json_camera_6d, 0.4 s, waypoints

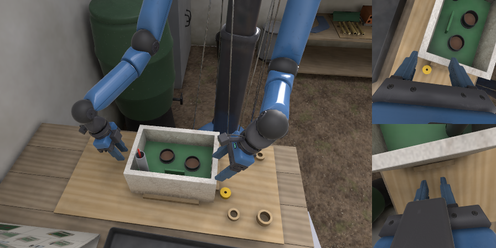R -237 108 906, 33 65 68, -15 75 -65, 28. L 102 129 757, -50 57 65, -2 -76 65, 68. Base. Camera 850, -2 -65 -76
{"right": {"position": [-0.237, 0.108, 0.906], "rotation": [0.933, -0.112, -0.341, -0.146, 0.750, -0.646], "gripper": 0.028}, "left": {"position": [0.102, 0.129, 0.757], "rotation": [-0.863, -0.317, -0.393, -0.021, -0.756, 0.654], "gripper": 0.068}, "base": [0.000, 0.000, 0.000]}

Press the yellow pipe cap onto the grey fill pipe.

{"right": {"position": [-0.237, 0.108, 0.906], "rotation": [0.935, -0.118, -0.335, -0.136, 0.753, -0.644], "gripper": 0.028}, "left": {"position": [0.155, 0.177, 0.796], "rotation": [-0.864, -0.376, -0.334, 0.076, -0.754, 0.653], "gripper": 0.068}, "base": [0.000, 0.000, 0.000]}
